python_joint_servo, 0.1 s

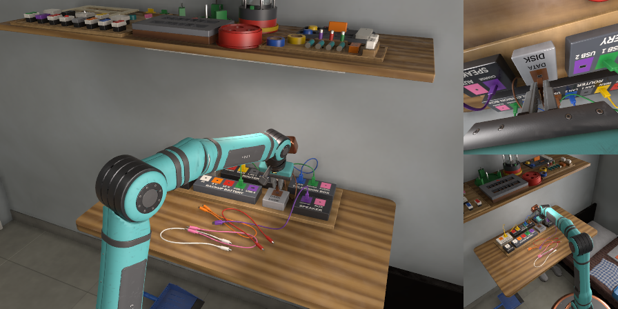R joints 4 8 98 10 52 -24, 819 -22 87, 38 11 -92, -27 96 0, 12. Base. Camera -248 -594 864, 71 52 -48, 59 -81 1
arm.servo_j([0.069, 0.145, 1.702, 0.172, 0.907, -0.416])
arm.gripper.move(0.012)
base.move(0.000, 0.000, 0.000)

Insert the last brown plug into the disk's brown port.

arm.servo_j([0.068, 0.151, 1.713, 0.170, 0.894, -0.417])
arm.gripper.move(0.003)
